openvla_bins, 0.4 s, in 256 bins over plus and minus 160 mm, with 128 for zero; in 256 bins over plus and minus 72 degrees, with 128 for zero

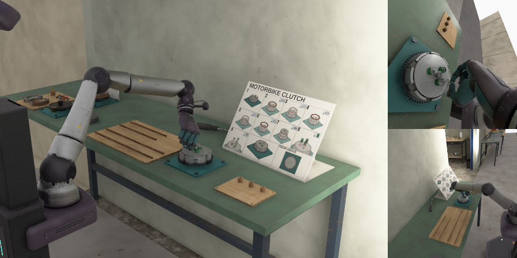R -34 77 1815, -33 93 15, 50 31 -81, 0, tips 17 36 106, 19 52 108, 7 45 63, -10 42 56, -22 42 51. Base. Camera 787, 0 -93 -36

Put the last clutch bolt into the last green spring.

127 123 125 128 128 128 1 128 128 128 128 128 128 128 128 128 128 128 128 128 128 128 128 128 128
